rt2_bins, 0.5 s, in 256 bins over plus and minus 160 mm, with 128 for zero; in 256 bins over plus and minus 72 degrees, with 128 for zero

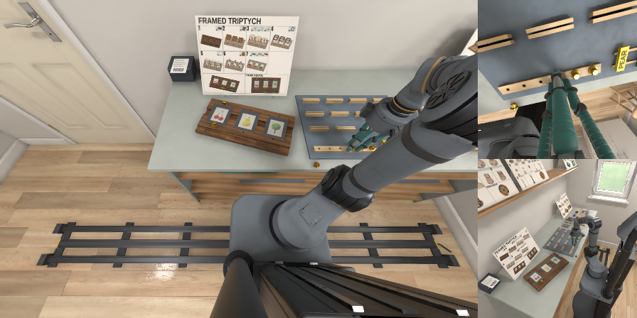R 350 -268 36, 1 0 -100, 52 -85 0, 26. Base. Camera 4 171 564, 47 1 -89, 3 -100 0

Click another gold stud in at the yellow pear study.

0 128 128 128 128 128 128 242 128 128 128
